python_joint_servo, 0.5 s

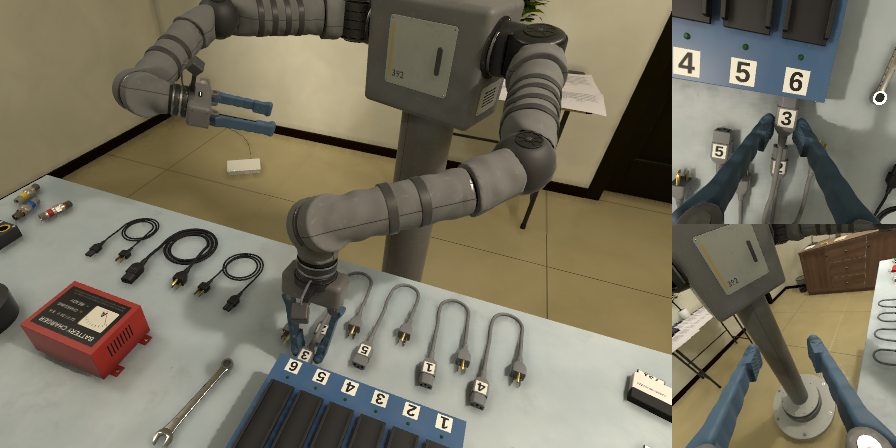R joints 95 33 -111 66 -65 140 24, 462 -146 289, -79 55 -28, 60 78 -17, 60. L joints 78 26 -89 62 -133 91 -149, 699 213 48, 16 5 -99, 34 -94 1, 24. Camera 1011 527 667, -60 -51 -61, -66 75 3
right.servo_j([1.665, 0.580, -1.936, 1.145, -1.143, 2.445, 0.420])
right.gripper.move(0.060)
left.servo_j([1.362, 0.447, -1.545, 1.080, -2.320, 1.584, -2.595])
left.gripper.move(0.024)

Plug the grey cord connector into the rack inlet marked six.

right.servo_j([1.665, 0.579, -1.936, 1.142, -1.144, 2.448, 0.417])
left.servo_j([1.365, 0.414, -1.542, 0.990, -2.300, 1.570, -2.647])
left.gripper.move(0.000)
